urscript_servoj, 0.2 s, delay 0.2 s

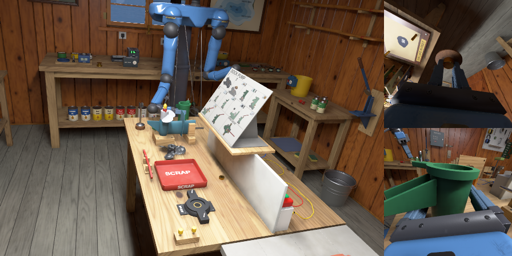R joints 45 -2 72 86 -102 53, 418 -245 877, 53 85 1, 82 -51 28, 94. L joints 9 -15 134 1 -99 -3, 392 258 934, 34 3 -94, -8 100 0, 24. Torso joints 719. Base. Camera 2082 -1302 1623, -76 52 -40, 52 85 11
servoj([0.7835, -0.0315, 1.2514, 1.4975, -1.7882, 0.9287]) # right
rq_move(0) # right
servoj([0.1485, -0.2602, 2.3346, 0.0215, -1.7255, -0.0570]) # left
rq_move(189) # left
set_torso([0.719])
set_base([0.000, 0.000, 0.0000])

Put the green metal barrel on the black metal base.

servoj([0.7806, -0.0055, 1.1879, 1.4809, -1.7938, 1.0717]) # right
servoj([0.1496, -0.2589, 2.3360, 0.0219, -1.7281, -0.0579]) # left
rq_move(254) # left
set_base([0.000, 0.000, -0.0002])
